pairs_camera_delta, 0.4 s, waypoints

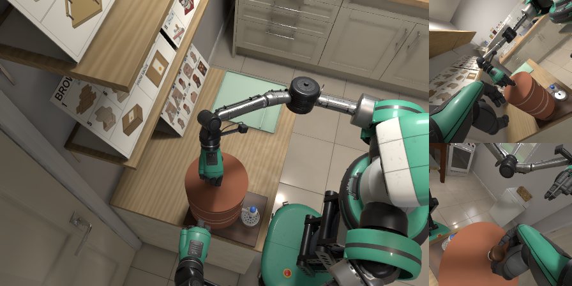R 7 110 1238, 1 42 91, 6 90 -42, 21, tips 15 21 124, 15 70 125, 7 44 74, -9 40 66, -21 39 60. L -42 264 1024, -11 15 98, -24 95 -17, 24, tips 15 -27 124, 23 -67 125, 6 -66 125, -10 -40 66, -22 -40 59. Base. Camera 1556, 0 -43 -90

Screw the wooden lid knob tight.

R: position x=+0 y=-1 z=+1 rotation rx=+0.2 ry=+20.7 rz=+44.0 grip=-18 thumb thumb_x=+2 thumb_y=+17 thumb_z=-3 index index_x=+2 index_y=-16 index_z=-4 middle middle_x=+0 middle_y=+0 middle_z=-4 ring ring_x=-1 ring_y=+0 ring_z=-5 little little_x=+1 little_y=+1 little_z=-5 | L: position x=+0 y=-1 z=+0 rotation rx=-0.1 ry=+0.0 rz=+0.0 grip=-1 thumb thumb_x=+0 thumb_y=-1 thumb_z=+0 index index_x=+0 index_y=+0 index_z=+0 middle middle_x=+0 middle_y=+0 middle_z=+0 ring ring_x=+0 ring_y=+0 ring_z=+0 little little_x=+1 little_y=+0 little_z=-1 | base forward=+0 left=+0 turn_left=+0.0
